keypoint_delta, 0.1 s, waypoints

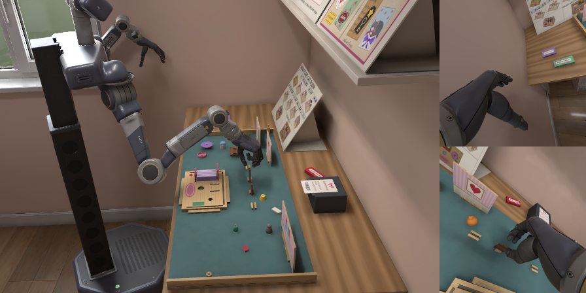R 78 802 1284, 0 100 0, 100 0 0, 17, tips 15 31 125, 24 63 126, 6 63 126, -10 40 66, -22 39 59. L -370 607 1962, 0 100 0, -91 0 -43, 96, tips 15 12 123, 21 -106 124, 4 -106 125, -13 -107 122, -28 -104 102. Base. Camera 1697, -2 49 87, 100 4 0

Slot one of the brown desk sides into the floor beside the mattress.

R500520500496500500504500500t500500500m500500500r500500499l501500500 L500500500500500501500500501 B500500500
